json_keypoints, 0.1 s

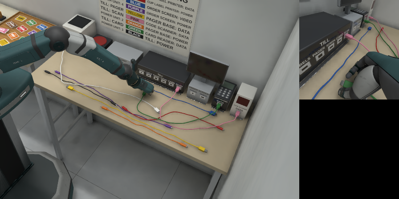R 512 557 870, -25 42 -87, 97 15 -20, 15, tips 15 26 124, 16 69 125, 7 43 73. Base. Camera 1001 -458 2039, -28 61 -74, 88 47 6
{"arm": {"points": [542.3, 506.6, 974.9, 495.5, 554.7, 873.8, 529.4, 559.9, 866.7], "thumb": [14.6, 25.7, 124.5], "index": [15.5, 68.5, 125.5], "middle": [6.6, 43.0, 73.5]}, "base": [0.0, 0.0, 0.000]}

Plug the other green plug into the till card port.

{"arm": {"points": [544.6, 500.8, 990.2, 501.0, 550.4, 888.5, 534.7, 556.0, 882.7], "thumb": [14.4, 25.1, 124.4], "index": [15.5, 68.6, 125.2], "middle": [6.6, 42.9, 73.3]}}
